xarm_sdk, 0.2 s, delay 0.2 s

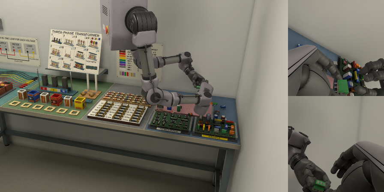R 493 -30 176, 35 86 -37, 46 19 87, 30, tips 15 24 124, 22 69 125, 5 69 125, -11 40 66, -27 38 59. L 511 27 156, -42 -83 -37, -89 31 32, 12, tips 14 -25 124, 22 -59 125, 5 -45 66, -12 -42 58, -28 -40 53. Base. Camera -361 -1407 844, 30 86 -42, 95 -32 3
right.set_servo_cartesian([493.2, -30.1, 175.8, 113.3, -18.9, 150.1])
right.set_gripper_position(264)
right.move_thumb(14.6, 24.4, 123.9)
right.move_index(22.5, 69.1, 125.4)
right.move_middle(5.0, 69.3, 124.9)
right.move_ring(-11.3, 40.2, 66.5)
right.move_little(-27.0, 37.6, 59.2)
left.set_servo_cartesian([510.8, 27.4, 155.8, 139.0, -60.8, -72.2])
left.set_gripper_position(106)
left.move_thumb(14.3, -24.8, 124.3)
left.move_index(21.5, -59.0, 125.3)
left.move_middle(5.0, -44.6, 65.8)
left.move_ring(-11.7, -42.3, 57.8)
left.move_little(-27.6, -39.5, 52.8)
base.move(0.0, 0.0, 0.0)

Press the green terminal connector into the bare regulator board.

right.set_servo_cartesian([488.0, -44.4, 184.7, 106.6, -35.0, 149.7])
right.set_gripper_position(263)
right.move_thumb(14.9, 25.2, 124.0)
right.move_index(22.4, 68.6, 125.2)
right.move_ring(-11.3, 39.5, 66.0)
right.move_little(-27.0, 37.6, 59.1)
left.set_servo_cartesian([508.4, 12.7, 169.9, 171.6, -65.7, -99.2])
left.set_gripper_position(0)
left.move_thumb(15.5, -31.4, 123.2)
left.move_index(20.4, -52.9, 123.4)
left.move_middle(5.0, -44.6, 65.4)
left.move_ring(-11.8, -42.2, 57.4)
left.move_little(-27.8, -39.3, 52.2)
base.move(0.1, -0.1, 0.0)
